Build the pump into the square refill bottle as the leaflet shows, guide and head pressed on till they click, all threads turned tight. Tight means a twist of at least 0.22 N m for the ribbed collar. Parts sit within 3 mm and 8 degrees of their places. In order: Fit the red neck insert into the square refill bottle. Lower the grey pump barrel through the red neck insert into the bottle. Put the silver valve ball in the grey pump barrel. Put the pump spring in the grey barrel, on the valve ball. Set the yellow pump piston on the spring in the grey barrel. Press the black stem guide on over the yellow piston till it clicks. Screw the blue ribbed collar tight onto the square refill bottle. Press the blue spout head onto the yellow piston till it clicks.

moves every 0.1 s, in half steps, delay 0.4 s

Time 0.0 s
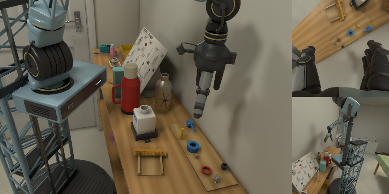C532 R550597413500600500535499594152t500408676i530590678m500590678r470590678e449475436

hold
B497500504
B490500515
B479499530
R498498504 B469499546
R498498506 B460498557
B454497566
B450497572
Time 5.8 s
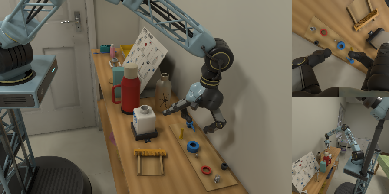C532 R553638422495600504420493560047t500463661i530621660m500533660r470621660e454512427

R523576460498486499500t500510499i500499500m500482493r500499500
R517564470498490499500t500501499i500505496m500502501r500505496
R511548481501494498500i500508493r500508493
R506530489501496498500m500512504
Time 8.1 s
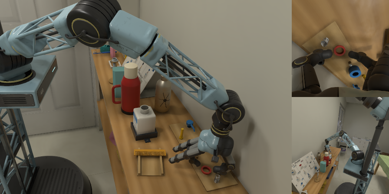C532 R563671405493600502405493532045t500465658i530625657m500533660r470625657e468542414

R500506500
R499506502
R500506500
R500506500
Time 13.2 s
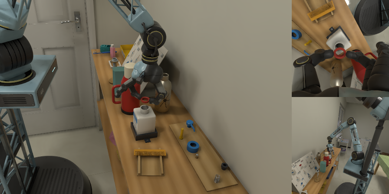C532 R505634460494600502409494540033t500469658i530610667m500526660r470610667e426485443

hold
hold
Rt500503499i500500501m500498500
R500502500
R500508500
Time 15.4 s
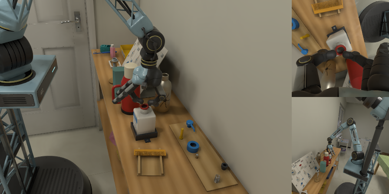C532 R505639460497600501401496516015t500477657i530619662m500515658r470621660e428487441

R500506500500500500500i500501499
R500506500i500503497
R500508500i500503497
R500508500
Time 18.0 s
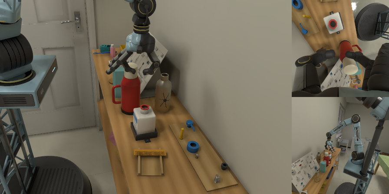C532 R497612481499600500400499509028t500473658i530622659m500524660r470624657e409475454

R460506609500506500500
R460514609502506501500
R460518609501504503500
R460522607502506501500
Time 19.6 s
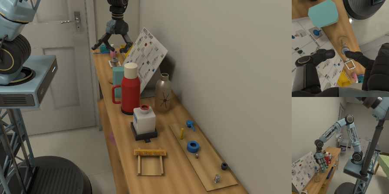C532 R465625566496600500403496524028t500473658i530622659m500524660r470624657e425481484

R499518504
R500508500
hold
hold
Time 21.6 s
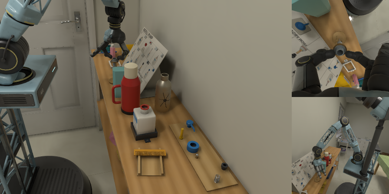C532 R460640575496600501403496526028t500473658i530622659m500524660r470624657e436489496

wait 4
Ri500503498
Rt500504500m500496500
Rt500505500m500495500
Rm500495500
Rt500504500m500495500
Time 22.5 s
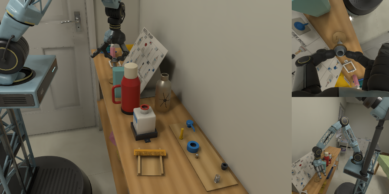C532 R460641575496600501403496526028t500473658i530622659m500524660r470624657e436489496

Rt500499499i500499501m500498499r500499501
Rt500501498i500494505m500495497r500494505
Ri500493506r500493506
Rt500503499i500492506m500495498r500492506
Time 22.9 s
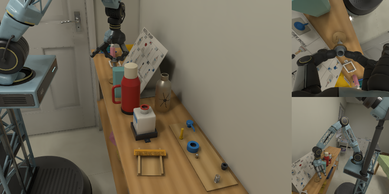C532 R461641575496600501403496526020t500477658i530624657m500521661r470624657e436489496

Ri500492506r500492506
Ri500492506r500492506
Rt500503499i500492505r500492505
R501496498i500492505r500492505
R501488498i500492505r500492505
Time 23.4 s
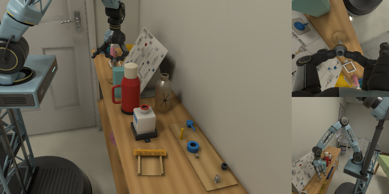C532 R460641575496600501403496526020t500476658i530617663m500519659r470617663e436489496

R498474499i500493504r500493504
R498450499i500494504r500494504
R500426500
R500402500
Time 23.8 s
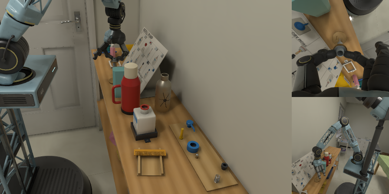C532 R461641575496600501403496526020t500477658i530608669m500519660r470608669e436489496

R500388500
R500380500
R501380496
R507388481
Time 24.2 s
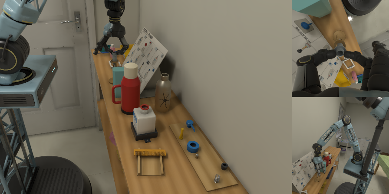C532 R461629575496600501403496526020t500477658i530601674m500519660r470601673e431485493

R514398462498502499500
R524412434498504499500
R531424416499504502500
R538438403499504502500
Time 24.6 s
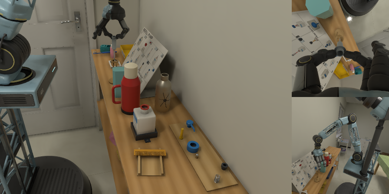C532 R461605574496600501403496526020t500477658i530601674m500519660r470601674e418478486

R540446398499504502500
R541456396497504501500
R540460391497504501500
R543468390498506499500
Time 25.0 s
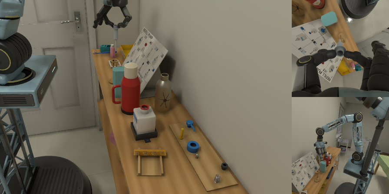C532 R466588561496600502404496527020t500477658i530601674m500519660r470601674e402472479

R541470389
R541474389498504499500
R544478388497504501500
R544484386499506502500
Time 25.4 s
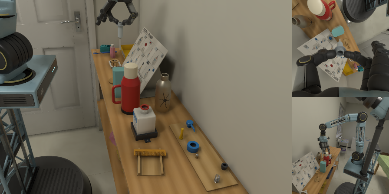C532 R474579540496600501405496530020t500477658i530601674m500519660r470601674e389469477

R544488386500506500500
R544494388498506499500
R544502388
R543516390498504499500
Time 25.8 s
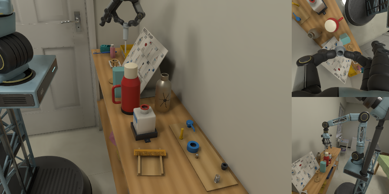C532 R481575521496600502405496532020t500477658i530601674m500519660r470601674e383468476

R542530392498504499500
R538548397498504499500
R537562405498504499500
R535574413500504500500
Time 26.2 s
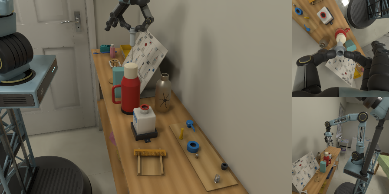C532 R491574495496600502407496536020t500477658i530601674m500519660r470601674e385469473

R532582420498504499500e556516453
R525584432
R519580447499502497500
R513564464
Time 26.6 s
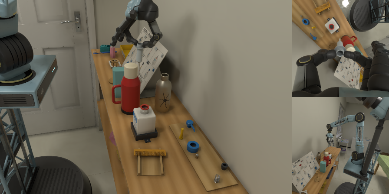C532 R498582477496600502408496538020t500477658i530601674m500519660r470601674e393470467

R508546479
R503528491
R501518498
hold
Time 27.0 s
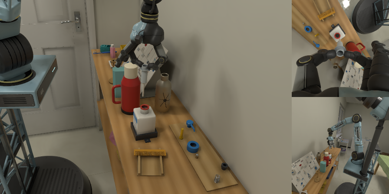C532 R504600462496600502408496540020t500477658i530601674m500519660r470601674e404474458

hold
hold
hold
hold
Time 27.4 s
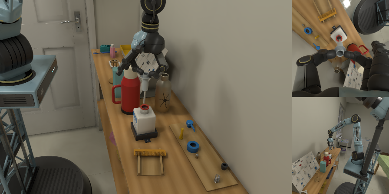C532 R505606460497600502408496540020t500477658i530601674m500519660r470601674e408475455

hold
hold
R501516498
R501534496
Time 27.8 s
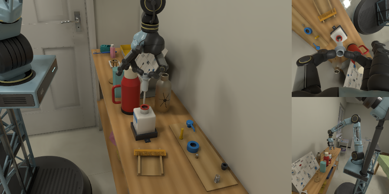C532 R505606460497600501409496540020t500477658i530601674m500519660r470601674e408475455

R501552498
R501558498
R500560500
R500558500
R499544502
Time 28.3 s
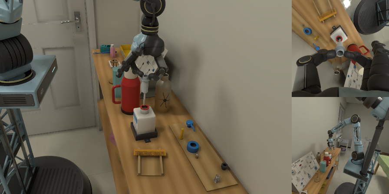C532 R505609460497600501409496540020t500477658i530601674m500519660r470601674e410476454

R499530502
R500514500
hold
hold
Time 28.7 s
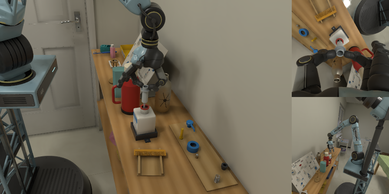C532 R505619460496600502409496540020t500477658i530601674m500519660r470601674e417479451

hold
R500500500
hold
hold
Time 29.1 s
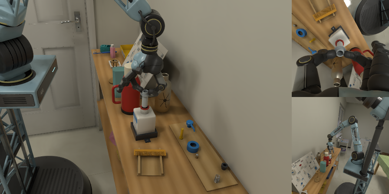C532 R505625460497600501409496540020t500477658i530601674m500519660r470601674e419480450

R500502500
R501504503
R503508503
R503510503
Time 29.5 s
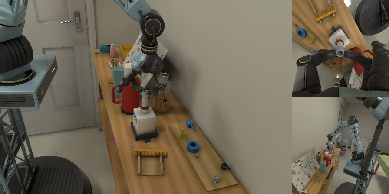C532 R505625460497600501409496540020t500477658i530601674m500519660r470601674e419480450

R502512501
R500512500
R500512500
R500512500
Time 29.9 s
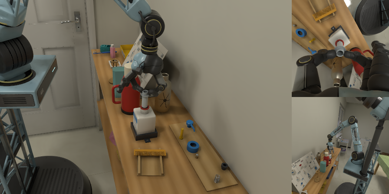C532 R505626460497600501409496540020t500477658i530601674m500519660r470601674e420480450

R498510499
R498510499
R500510500
R502512501
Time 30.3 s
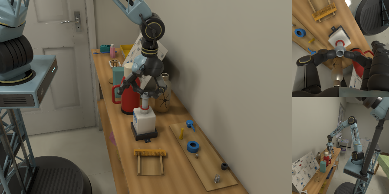C532 R506628460497600501409496540020t500477658i530601674m500519660r470601674e422481450

R500512500
R499512502
R499510502
R500510500
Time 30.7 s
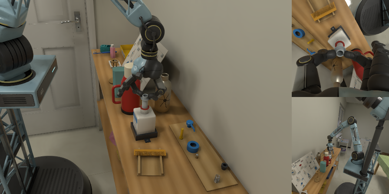C532 R505630460497600501409496540020t500477658i530601674m500519660r470601674e423482449

R498512499
R498512499
R500512500
R500510500
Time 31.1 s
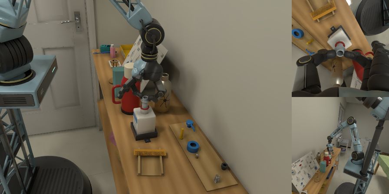C532 R506633461497600501409496540020t500477658i530601674m500519660r470601674e425483449

R500512500
R498512499
R498512499
R500510500
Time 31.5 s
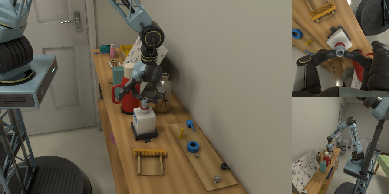C532 R505635461497600501409496540020t500477658i530601674m500519660r470601674e426484448

R500510500
R500512500
R500510500
R500506500
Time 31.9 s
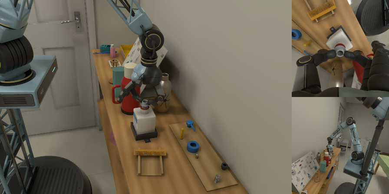C532 R505638461497600501409496540020t500477658i530601674m500519660r470601674e428485448

R500504500
hold
R500502500
hold
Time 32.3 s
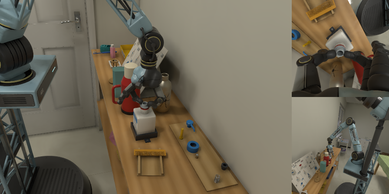C532 R505640461497600501409496540020t500477658i530601674m500519660r470601674e429486447

hold
hold
Rt500502499m500498499
Rt500501500m500499500
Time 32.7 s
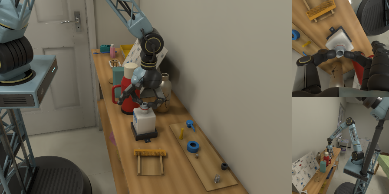C532 R505640460497600501409496540020t500477658i530601674m500519660r470601674e430486447

R500500500500498500500t500499500m500501500
hold
Rt500498500m500501500
R500498500t500498500m500501500
